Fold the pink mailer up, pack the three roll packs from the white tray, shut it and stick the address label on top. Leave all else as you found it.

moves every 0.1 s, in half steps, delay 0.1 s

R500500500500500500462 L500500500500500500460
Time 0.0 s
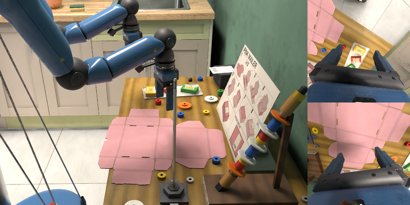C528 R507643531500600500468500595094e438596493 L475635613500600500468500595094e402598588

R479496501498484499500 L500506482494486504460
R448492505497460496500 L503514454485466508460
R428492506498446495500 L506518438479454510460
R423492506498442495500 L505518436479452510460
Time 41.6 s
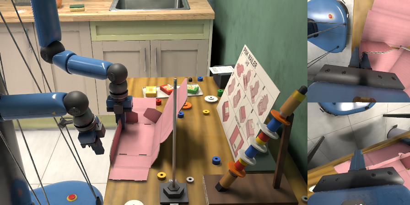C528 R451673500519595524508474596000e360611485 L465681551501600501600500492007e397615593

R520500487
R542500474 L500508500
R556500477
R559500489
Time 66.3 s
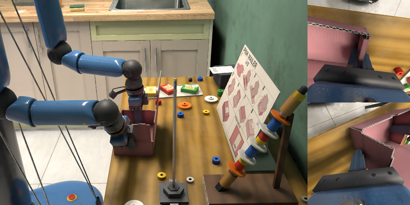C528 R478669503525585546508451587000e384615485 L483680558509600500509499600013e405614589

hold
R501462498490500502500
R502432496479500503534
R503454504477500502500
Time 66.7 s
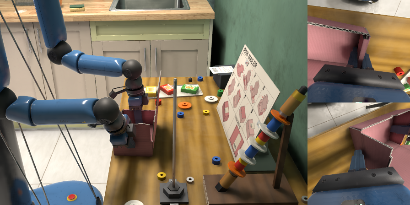C528 R478664502525588542508455589000e384615485 L483680558509600500509499600013e405614589

R504498511479500501540
R502524510479500503539
R501530507476500504500
R502528514474500503500
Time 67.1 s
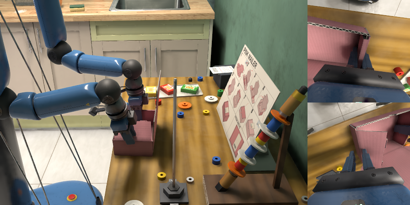C528 R478663503523594525509472596039e385615485 L483680559509600501509499600013e404614589

R503526517470500505500
R502532514470500512500
R501536512471500517500
R500542509471500514500
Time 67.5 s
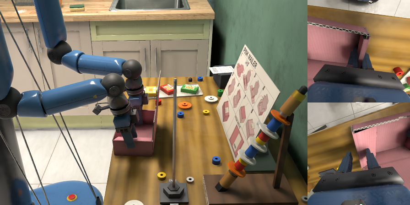C528 R478669507518598504510494599042e392615486 L483680559509600501509499600013e405614589

R499542506471500508486
R498530499483500507500
R499514493495500511470
R500504487
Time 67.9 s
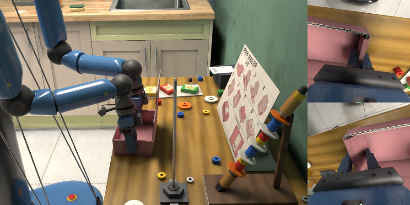C528 R478675508510599489510510599036e397614488 L483680559509600501509499600013e405614589

R500502487501500503490
R497502487499500502490
R498502490496500503490
R497502492496500503490
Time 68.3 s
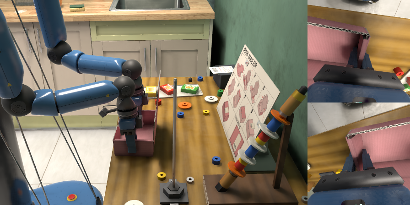C528 R478675506509599493509506599023e397614488 L483680558509600500509499600013e405614589

R498498495497500501490
R498498495497500501490
R498502495496500500490
R500502496495500502491
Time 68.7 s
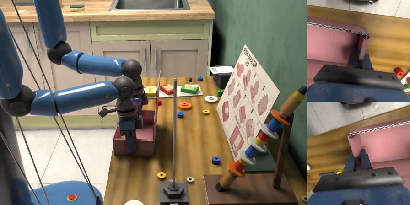C528 R478675506509599495509505599018e396614488 L483680558509600500509499600013e405614589

R500500496495500502491
R500502496495500502491
R499502497493500501492
R500500500493500501493
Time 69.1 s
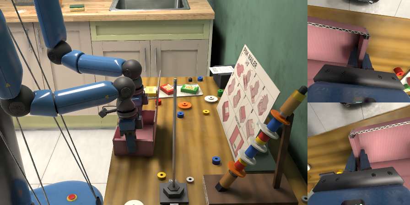C528 R478675506508600495509505599014e396614488 L483680558509600501509499600013e405614589

R500500500496500500493
R500502500497500501493
hold
R500500500497502501506
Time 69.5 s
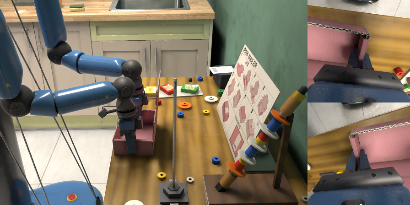C528 R478675505508599494509505599013e396614488 L483680558509600501509499600013e405614589

R500502500
R502506501500500500500
R502512501
R502518501502500501500
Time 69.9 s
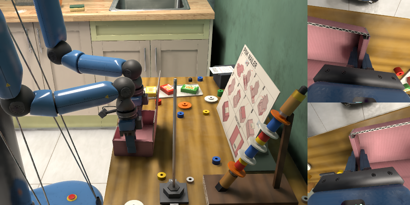C528 R478675506509599494509505599014e396614488 L483680558509600501509499600013e405614589

R502524501
R500528500502502501500
R500530500
R498530499
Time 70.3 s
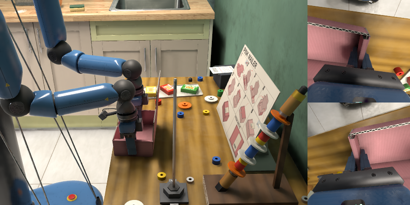C528 R478678506509600496509503600015e396614487 L483680558509600501509499600013e405614589

hold
R498520499
hold
R498514499497500501500
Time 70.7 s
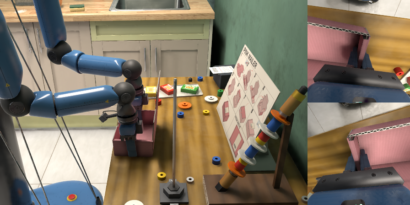C528 R479679506509600497509502600014e397614487 L483680558509600501509499600013e405614589

hold
hold
R497506501499502502500 L502502501
R496500503502502501512 L504502500500502500513
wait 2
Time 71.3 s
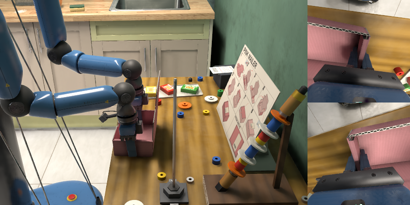C528 R478679506509600498510501600013e396614487 L483680558509600500510499600013e405615589

hold
hold
hold
R500490500 L500490500
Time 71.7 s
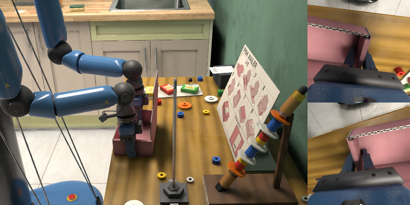C528 R478679506509600498510502599026e396614487 L483680558509600500510499600026e405614589

R500452500500500496500 L500452500499500497500
R501416498502500492500 L499414502496500494500
R498420486502500492500 L500416513497500492500
R496446476 L501444525498500495500
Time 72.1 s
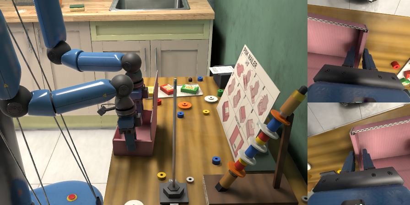C528 R478667506513599498510500600026e393615486 L484668559512599499510500600026e402615590

R497484479501500498500 L503484521
R500514487 L503514513
R501528494 L502528505
R501528498 L501532503
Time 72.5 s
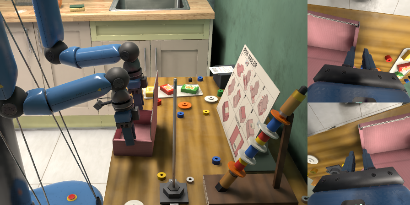C528 R478664502514599499510499600026e392614486 L484664562514599498510501599026e401614591

R501530498 L501532503
L500532504
hold
hold
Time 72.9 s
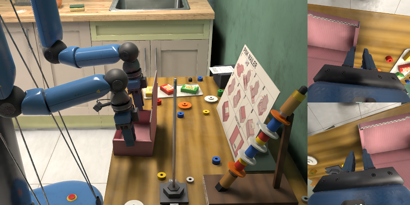C528 R478665502515599500510498600026e392614486 L484665562515599497510502599026e401614591

hold
R501490489 L503490521
R500454482497500501474 L508456538504502502540
R505442480513500496500 L513452538504516497500
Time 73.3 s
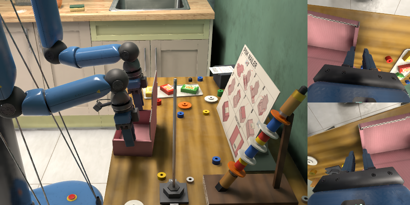C528 R478662501514599500510499599026e392615486 L484662565513599497510501599026e401615591

R501454480529500492500 L506476537500532496500
R498466477540502491500 L505494552497546496500
R499472475546502489500 L510502570497556496500
R504474470548502488500 L515506581497558496500
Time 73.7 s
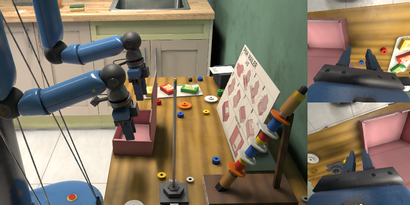C528 R478653496519595523510475596009e389615485 L486657576514599492536502593059e400615592

R506478470546502489500 L519508588497558496500
R504486479528502494500 L518506589497560496500
L515506590497560496500
R500500500 L515506590497560496500
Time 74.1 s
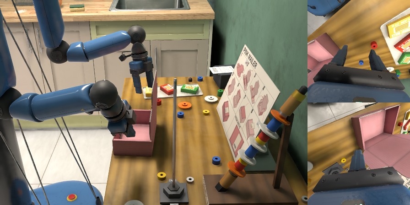C528 R479649491525584547509450586000e388615485 L490659595511598483573503568066e406614594

L515506590498560495500
R500500500 L514504589498558495500
L514506589497558496500
L514506592497560496500
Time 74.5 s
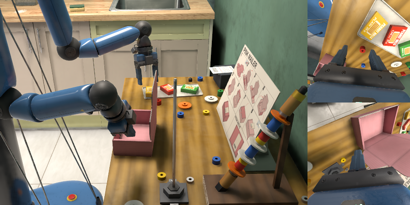C528 R479649491525585547509450586000e389615485 L493660615506597477595502530066e417612600

L514504585497556496500
L507502553499534497500
L502500519500512500500
hold
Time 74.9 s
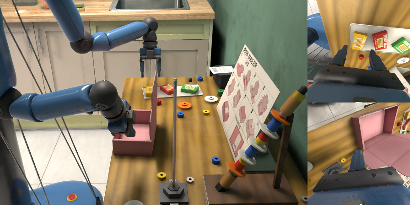C528 R479649491525585547509450586000e389615485 L495661629499596473600500498066e425609607

L499498497
hold
hold
hold
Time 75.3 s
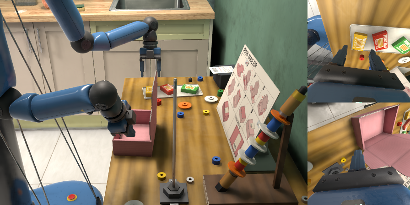C528 R479649491525585547509450586000e388615485 L495661629499596474600500498066e425609607

L498500499
hold
hold
hold
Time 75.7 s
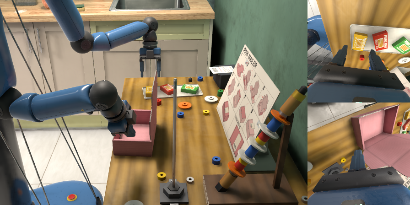C528 R479649491525585547509450586000e389615485 L494661629499596474600500498066e425610607

L500536491
L498568486
L496568485
L499550488
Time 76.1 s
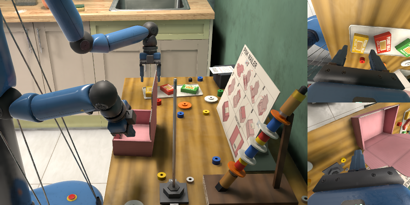C528 R479649491525585547509450586000e389615485 L494670627499596474600501498066e424610606

L498540490
L499532493
L500518496
hold
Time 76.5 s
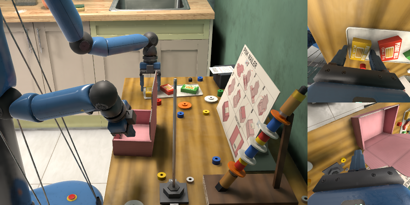C528 R479649491525585547509450586000e389615485 L494679625499596474600501498066e424610605

hold
L500500500501500498497
hold
L500500500500500500500
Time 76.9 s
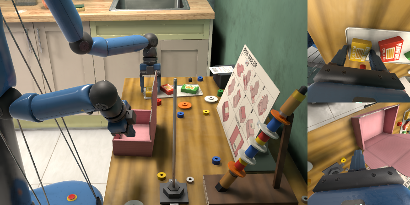C528 R479649491525585547509450586000e389615485 L494679625500597474600500498063e424610605

L500500500500500500497
hold
L500500500500500500497
hold
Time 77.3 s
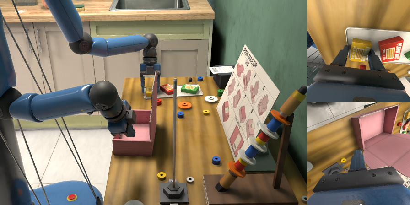C528 R479649491525585547509450586000e389615485 L494679625499597474600500498057e424610605

L500500500500500500497
hold
L500500500500500500497
hold
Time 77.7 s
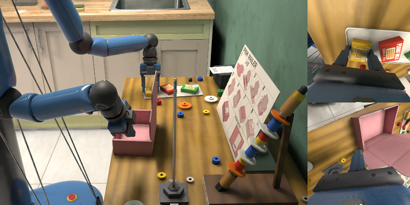C528 R479649491525585547509450586000e389615485 L494679625499597474600500498051e424610605

L500500500500500500497
hold
L500500500500500500497
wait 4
L499452497
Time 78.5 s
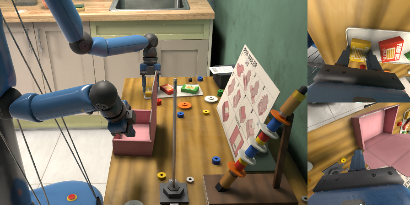C528 R479649491525585547509450586000e389615485 L494679625499597474600500498048e424610605

L496408489
L494410468500496500500
L487438445498490499500
L484466425498472499500
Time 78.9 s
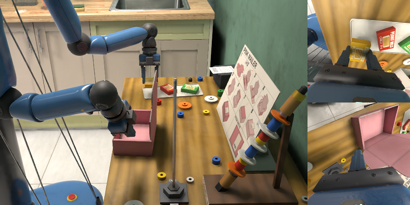C528 R479649491525585547509450586000e389615485 L493663620500597475600500500048e419612602

L484484411496452498500
L481490394496444498500
L476490378496444498500
L474490369495444497500
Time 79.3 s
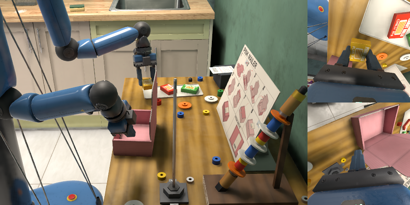C528 R479649491525585547509450586000e389615485 L490659599511596475594499534048e404614594

L472490368495444497500
L473490370496446498500
L475490371496446498500
L475490371495444497500
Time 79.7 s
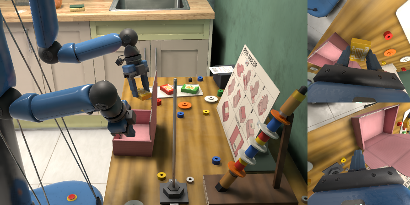C528 R479649491525585547509450586000e389615485 L484657571522596480572498570048e392615593

L473490370495444497500
L473490370495444497500
L474490373496446498500
L477496397496448498500
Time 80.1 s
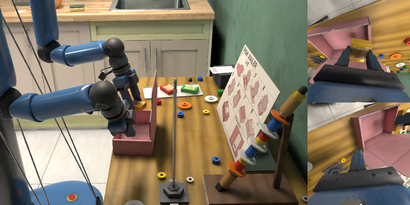C528 R479649491525585546509450586000e389615485 L478655543531595489536499593048e397615593

L486506424498454499500
L498540441498472504500
L510572449498490508500
L517588470501500512500
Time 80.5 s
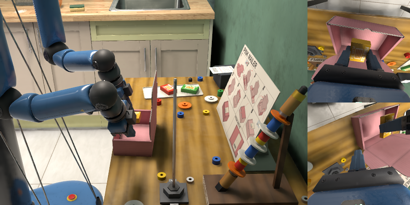C528 R479649491525585547509450586000e389615485 L476661526532595497510500600048e404614585

L521586488501502512500
L519568498
L511542501499500502500
L504520502
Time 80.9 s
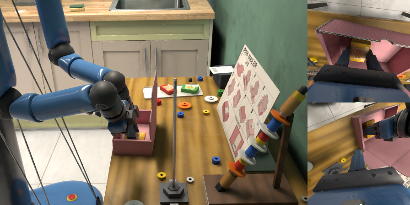C528 R479649491525585547509450586000e388615485 L480677524526597498510500599048e409613581

hold
hold
hold
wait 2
L500498500
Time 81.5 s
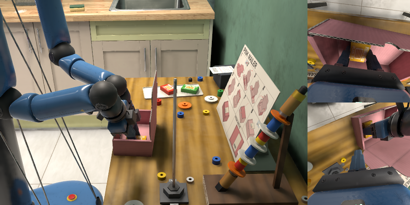C528 R479649491525585547509450586000e389615485 L480679524526597498510500600048e409613581

hold
hold
hold
L500498500500500500513
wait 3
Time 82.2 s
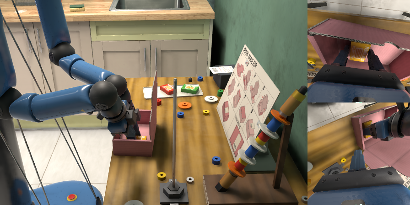C528 R479649491525585547509450586000e389615485 L480678524526597498510500600061e409613581

L495476502
L487432503
L485408513
L489406530
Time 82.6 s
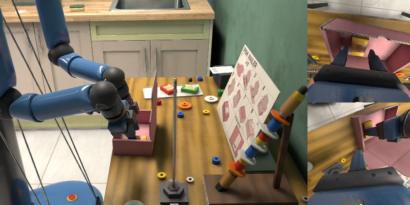C528 R479649491525585547509450586000e389615485 L478666525526597497510500599061e407614583

L504432555500508500506
L521470580500522500500
L534494602502530501500
L540502616502532501500
